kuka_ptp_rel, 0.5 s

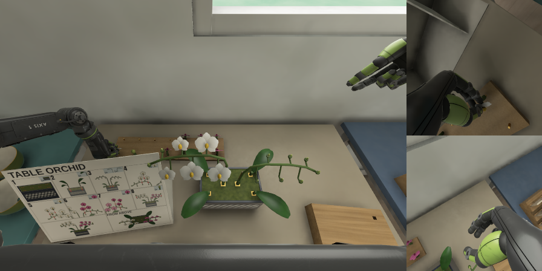R joints 119 75 -92 103 -84 100 -84, 431 -365 435, -2 55 -83, 44 -74 -50, 25, tips 15 27 124, 23 67 125, 6 67 125, -10 40 66, -21 39 60. L joints 83 59 -119 79 -70 57 1, 464 386 66, 51 -27 -82, 85 0 53, 1, tips 15 -38 124, 24 -54 126, 6 -54 125, -10 -41 62, -21 -40 56. Torso joints 444. Base. Head 0 54. Camera 96 0 683, 58 0 -81, 0 -100 0

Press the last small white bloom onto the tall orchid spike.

R: GRIP(24.7)
L: PTP_REL {A1 1.42, A2 0.88, A3 0.24, A4 1.28, A5 -0.47, A6 1.36, A7 0.76}
L: GRIP(0.0)
L: SET_thumb({thumb_x 1.0, thumb_y -0.4, thumb_z 0.5})
L: SET_middle({middle_x 0.0, middle_y 1.0, middle_z -0.2})
